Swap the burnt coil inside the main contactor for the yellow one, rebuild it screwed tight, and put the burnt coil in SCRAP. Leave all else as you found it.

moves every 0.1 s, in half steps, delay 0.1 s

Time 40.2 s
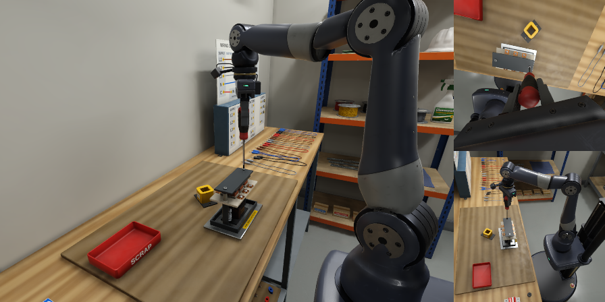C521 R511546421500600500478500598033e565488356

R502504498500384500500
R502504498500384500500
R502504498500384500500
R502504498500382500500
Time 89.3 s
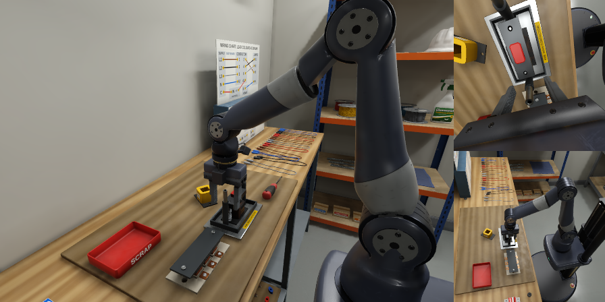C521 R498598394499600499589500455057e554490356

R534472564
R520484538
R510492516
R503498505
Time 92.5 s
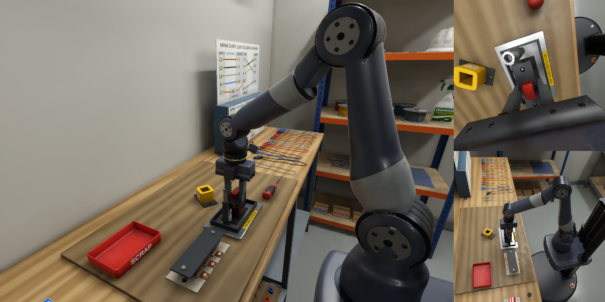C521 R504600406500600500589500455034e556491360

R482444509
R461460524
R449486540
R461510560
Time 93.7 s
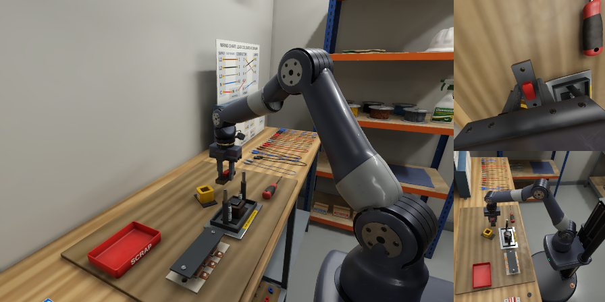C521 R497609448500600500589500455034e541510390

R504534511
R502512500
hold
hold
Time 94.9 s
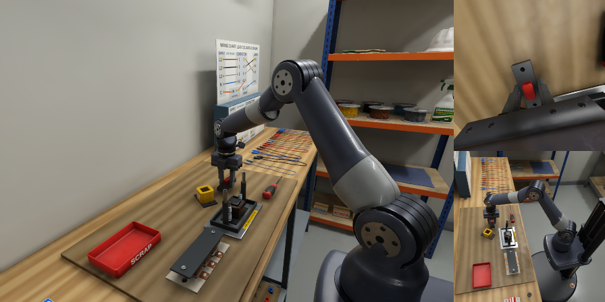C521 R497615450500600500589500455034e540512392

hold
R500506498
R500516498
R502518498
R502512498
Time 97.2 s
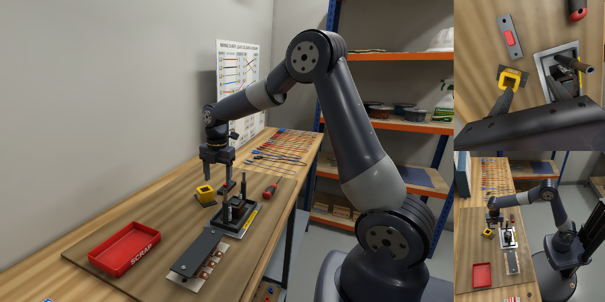C521 R489597420500600501589500455072e545497370

R549484425
R566498446
R565510460
R544520477
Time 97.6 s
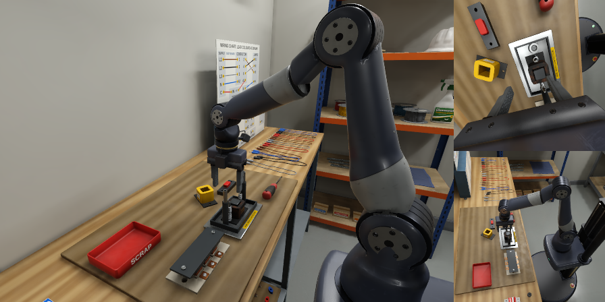C521 R499595408500600501589501455072e553492362

R520526491
R506518499
hold
hold
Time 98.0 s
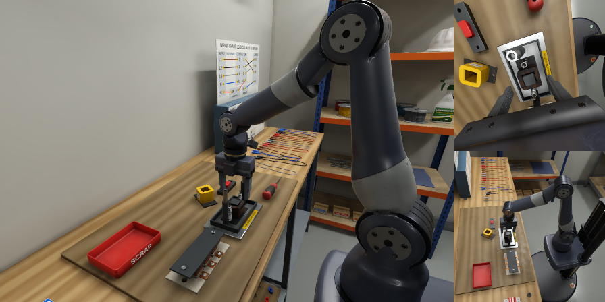C521 R504599406500600500589500455072e555491361

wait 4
R500500500
hold
hold
R502500500
hold
R502504500
R502530500
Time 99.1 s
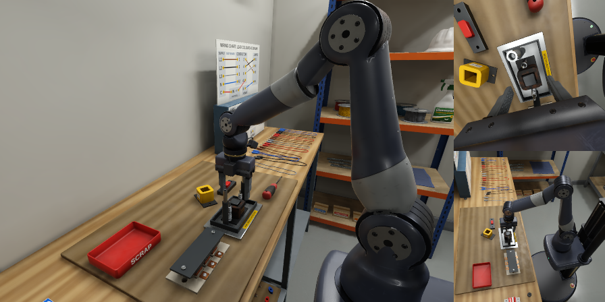C521 R504600406500600500589500455072e555491361

R502556500
R500558500
R500544500
R502524500
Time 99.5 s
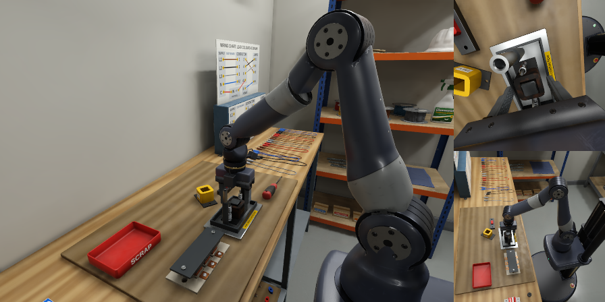C521 R504611406500600500589500455072e550494366

hold
hold
R500498500500500502460
R500500500500500502460
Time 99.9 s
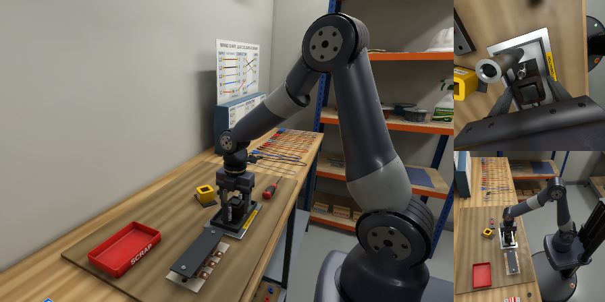C521 R504612406500600500589500455070e549494366

R502500500500500500460
R502498500500500500460
R500498500500500500460
R500498500500500500490
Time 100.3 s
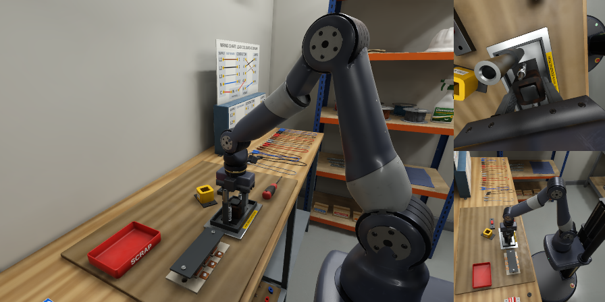C521 R504612406500600500589500455052e549494366

R500498500500500500490
R500498500500500500490
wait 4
R502476500
R502452500
R500436498
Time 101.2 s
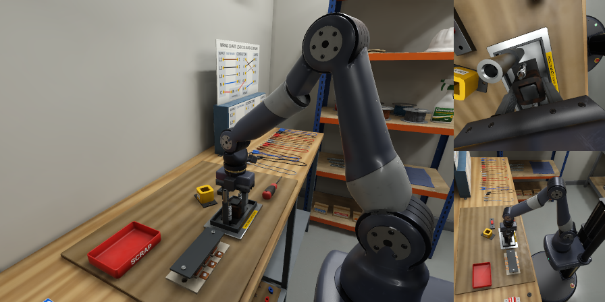C521 R504611406500600500589500455052e550494366

R500430498
R502426500
R500426502
R487442506
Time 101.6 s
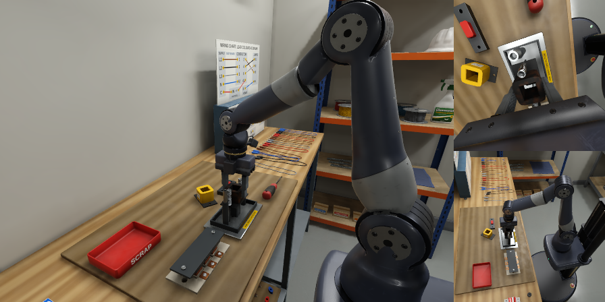C521 R504596406500600500589500455052e556490360

R471464513
R442484529
R419500535
R407520523
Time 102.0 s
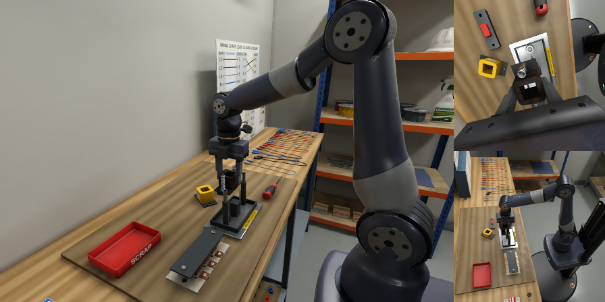C521 R497588410500600500589500455052e554491361

R406536504
R408552482
R410564467
R427564465
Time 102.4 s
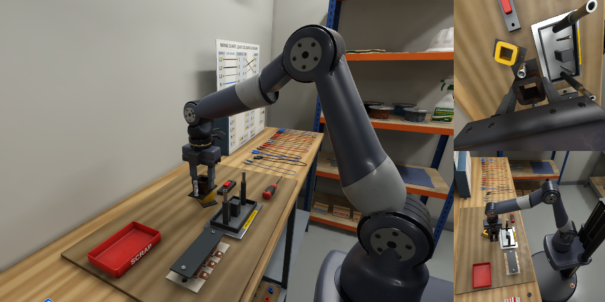C521 R473598410500600500589500455052e534502369

R446558473
R470544485
R491528494
R500512498
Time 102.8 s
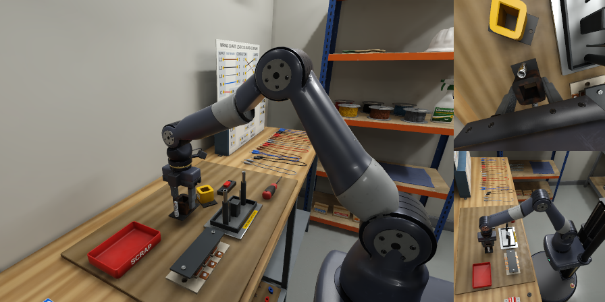C521 R463610405500600500589500455052e526508370

hold
hold
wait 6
R504506501
R504514501
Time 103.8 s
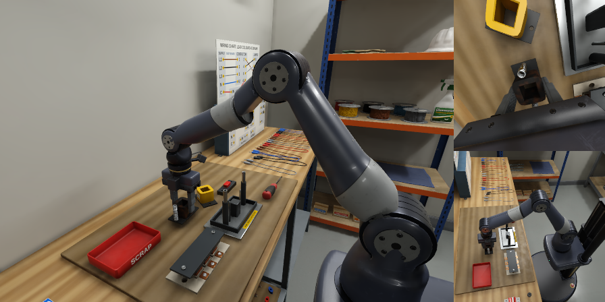C521 R463611405500600500589500455052e526508370

R502516498500498500500
R502512498
R502506498
hold
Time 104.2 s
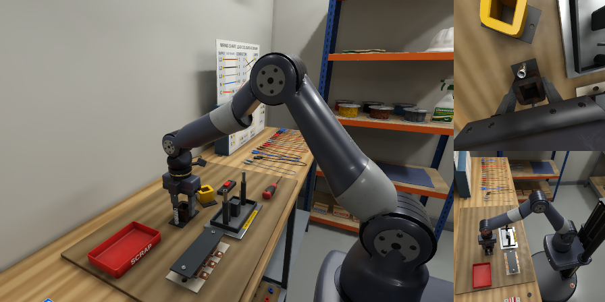C521 R463615405500600500590500456052e525510371

hold
R502500500500500500514
hold
hold
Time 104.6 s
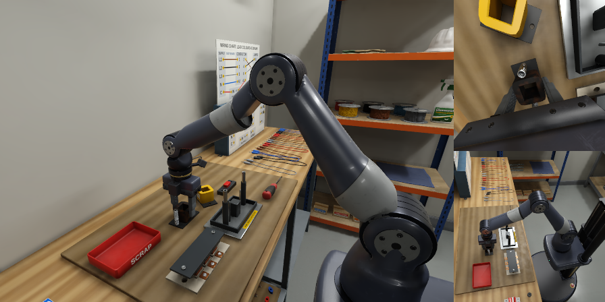C521 R463615405500600500590500455057e525510371

hold
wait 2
R502472500500498500500
R505446505500494500500
R515444521500478500500
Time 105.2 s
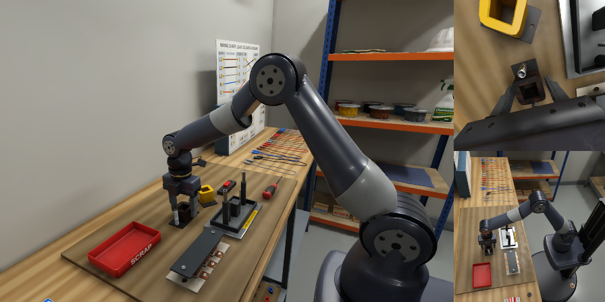C521 R463611405500600500590500457066e527508370

R523460542500458500506
R535476569500434500500
R547486585500416500500
R549490585500414500500
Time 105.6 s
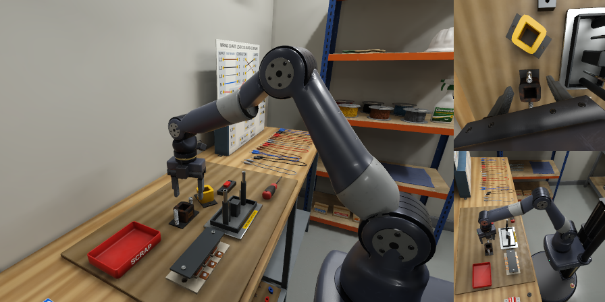C521 R468604415500600500599500486072e530506373

R544490578500420500500
R529492556500442500500
R519496532500466500500
R510498514500484500500
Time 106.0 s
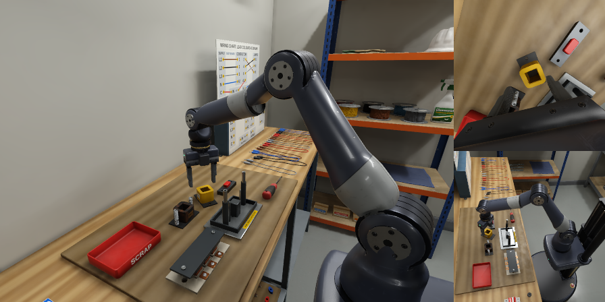C521 R476602432500600499590500544072e534508381

hold
hold
R500498498502500500500
hold
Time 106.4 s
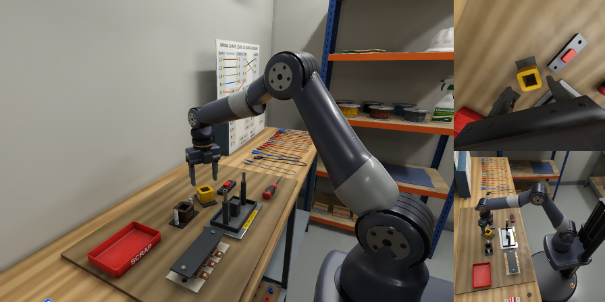C521 R477602433500600499588500548072e534508381

hold
hold
R502530498
R505558497
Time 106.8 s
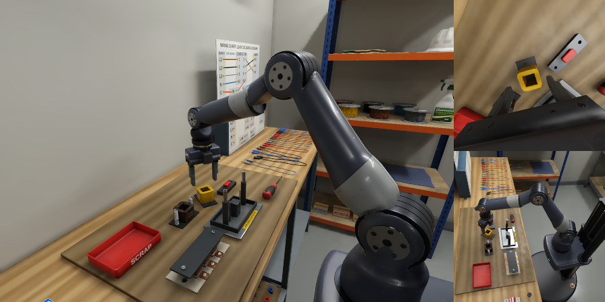C521 R477603433500600500588500548072e534509381

R505560497
R503544496
R502522498
R502506498
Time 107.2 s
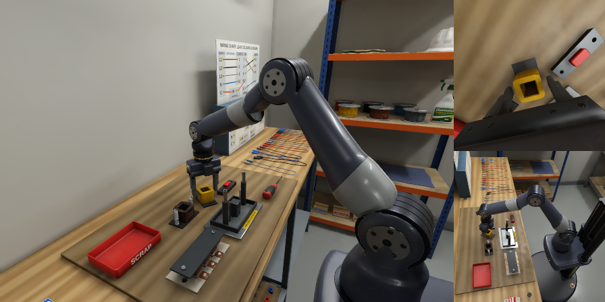C521 R478614432500600500588500548072e531512384

hold
R500498500500500500460
R500498500500500500460
R502498498500500500460
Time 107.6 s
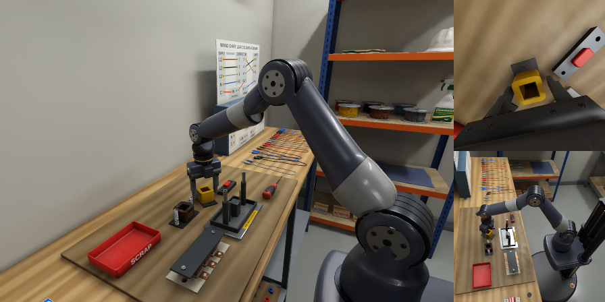C521 R477615432500600500588500548066e531512384

R502498498500500500460
R502498500500500500460
R502498500500500500490
R502498500500500500490
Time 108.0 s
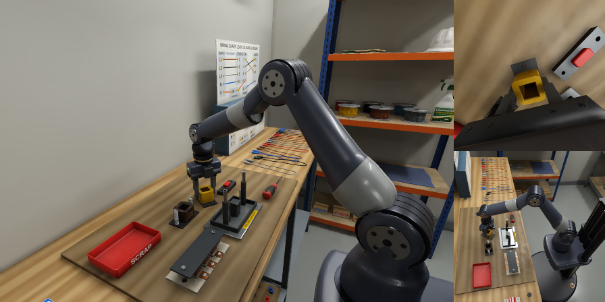C521 R478615432500600500588500548052e531512384

R502498500500500500490
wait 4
R503470496500506500500
R508444489500514500500
R521428473500534500500
R534428455500556500500
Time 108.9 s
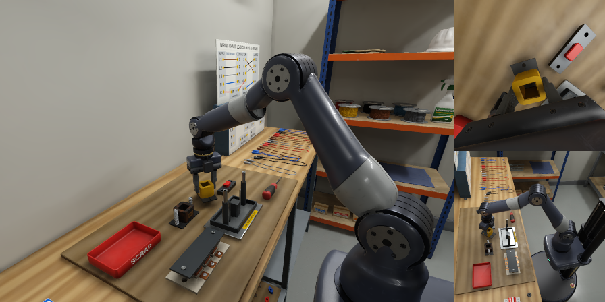C521 R480605430500600500593500536052e535507380

R544434441500578500500
R550444433500590500500
R554452434500584500500
R555460438500570500500
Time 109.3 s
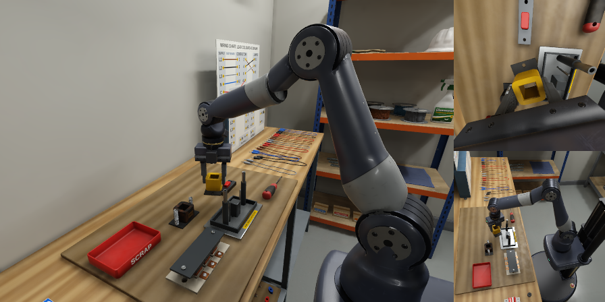C521 R490593416500600500597500474052e547495367

R564476448498544500500
R568490459498518500500
R551504472500506500500
R527514486
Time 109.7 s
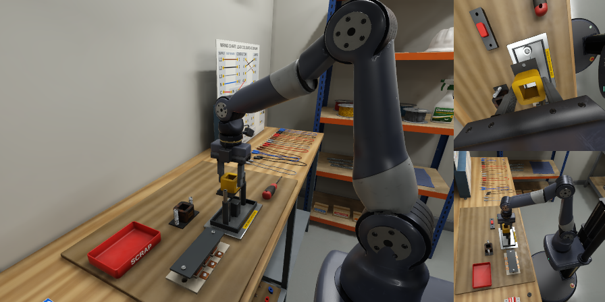C521 R503591407499600500589501455052e558490358

R511512496
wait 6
R500498500
hold
hold
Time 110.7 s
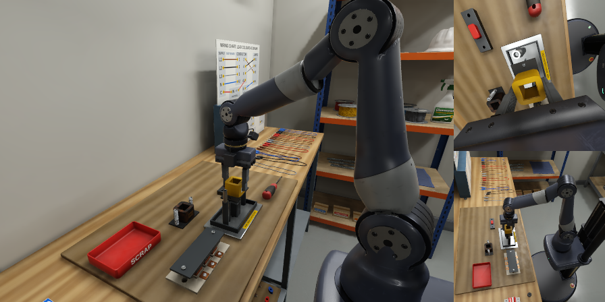C521 R504593406500600500589500455052e558490358

hold
R500506500
R500516500
R500526498
R502530498
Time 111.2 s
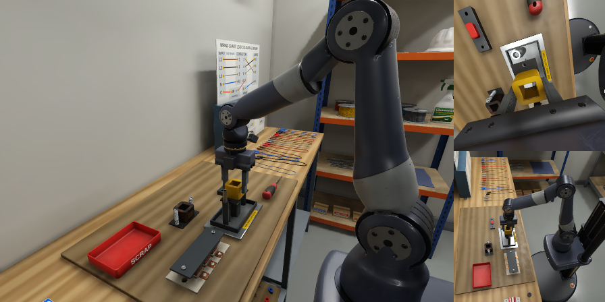C521 R504595406500600500589500455052e557490359

R502542500
R502550500
R500550500
R500546500
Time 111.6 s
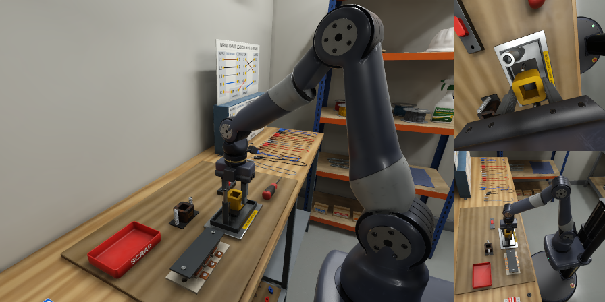C521 R504607406500600500589500455052e552493364

R502534500
R502520500
hold
hold
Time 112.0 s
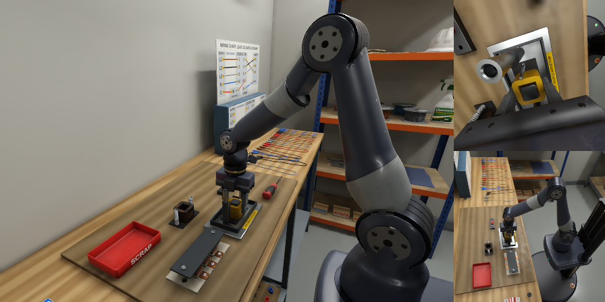C521 R504612406500600500589500455052e549494366

hold
R500502498500500500514
hold
hold
hold
